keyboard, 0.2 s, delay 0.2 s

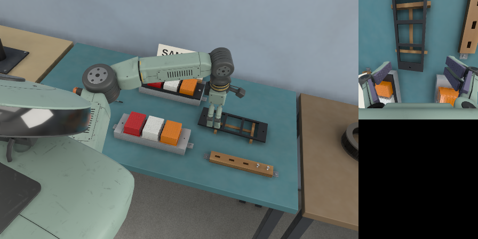R 213 794 856, 13 98 17, -25 20 -95, 116. Base. Camera 894, 7 70 71, 100 -10 0

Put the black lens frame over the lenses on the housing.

> d23 f14 w7 k4 j3
